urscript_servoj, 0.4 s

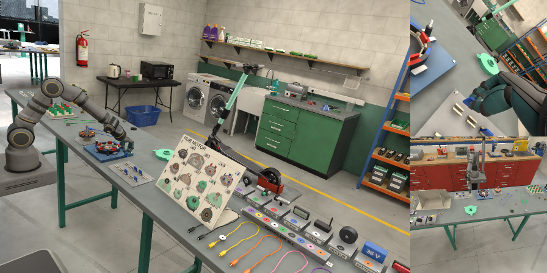R joints 13 23 -8 107 46 20 -59, 535 -124 79, 0 0 -100, 100 -1 0, 0, tips 13 32 104, 20 44 105, 7 45 105. Torso joints 554. Base. Camera -276 -1400 773, 70 62 -34, 69 -70 15
servoj([0.2350, 0.4099, -0.1356, 1.8684, 0.8089, 0.3474, -1.0299])
rq_move(255)
set_thumb([0.013, 0.032, 0.104])
set_index([0.020, 0.044, 0.105])
set_middle([0.007, 0.045, 0.105])
set_torso([0.554])
set_base([0.000, 0.000, 0.0000])

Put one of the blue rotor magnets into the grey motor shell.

servoj([-0.6590, 0.4391, -0.8354, 1.8693, 0.2069, 0.3644, 0.2536])
set_thumb([0.015, 0.050, 0.096])
set_index([0.017, 0.034, 0.101])
set_middle([0.005, 0.037, 0.100])
